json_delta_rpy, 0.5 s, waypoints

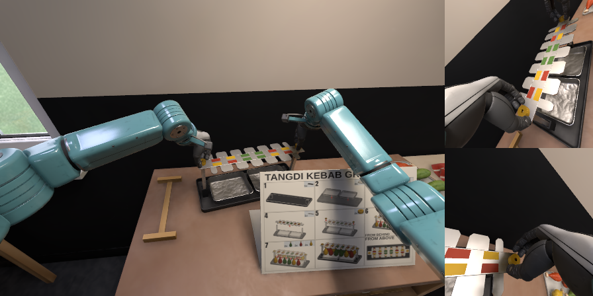R 663 -346 183, 0 0 -100, 90 -44 0, 27, tips 16 26 125, 24 68 125, 6 68 125. L 607 13 181, 0 0 -100, -92 39 0, 27, tips 15 -26 125, 24 -68 125, 6 -68 125. Base. Head -6 36. Camera 154 -8 562, 80 -8 -59, -10 -99 0

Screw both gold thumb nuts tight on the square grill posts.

{"right": {"position": {"x": 0.0, "y": -1.2, "z": -0.3}, "rotation": {"roll": 0.2, "pitch": 0.1, "yaw": 59.3}, "grip": 0.22, "thumb": {"thumb_x": -0.1, "thumb_y": 6.3, "thumb_z": -1.0}, "index": {"index_x": -1.0, "index_y": -2.0, "index_z": 0.0}, "middle": {"middle_x": 0.0, "middle_y": -3.1, "middle_z": -1.0}}, "left": {"position": {"x": 0.1, "y": -1.3, "z": -0.3}, "rotation": {"roll": 0.4, "pitch": -0.1, "yaw": 59.3}, "grip": 0.21, "thumb": {"thumb_x": 0.0, "thumb_y": -4.0, "thumb_z": 0.0}, "index": {"index_x": 0.0, "index_y": 3.0, "index_z": 1.0}, "middle": {"middle_x": 0.0, "middle_y": 4.0, "middle_z": 0.0}}}
